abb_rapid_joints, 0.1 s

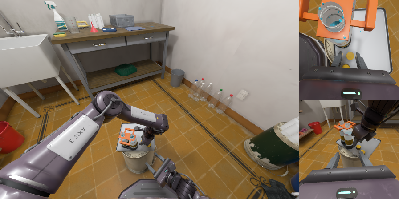R joints 5 55 -85 122 34 -10 -159, 302 -13 519, 64 66 -39, 72 -70 0, 61. L joints 85 -12 -134 70 -71 3 75, 443 56 451, 7 40 -91, 99 -16 0, 42. Torso joints 435. Base. Camera 136 -1 1150, 72 0 -69, 0 -100 0
T_ROB_R: MoveAbsJ [5.0,54.8,-85.4,121.6,33.7,-10.0,-158.6], vmax, fine, tool0;
T_ROB_R: g_MoveTo 61.0;
T_ROB_L: MoveAbsJ [85.1,-11.6,-133.7,70.0,-71.4,2.8,75.5], vmax, fine, tool0;
T_ROB_L: g_MoveTo 41.7;
Set_torso [434.9];
Set_base [0.0,0.0,0.0];

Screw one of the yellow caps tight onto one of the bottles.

T_ROB_L: MoveAbsJ [85.0,-11.7,-133.7,70.0,-71.4,2.8,75.5], vmax, fine, tool0;
Set_base [0.1,-0.1,0.0];
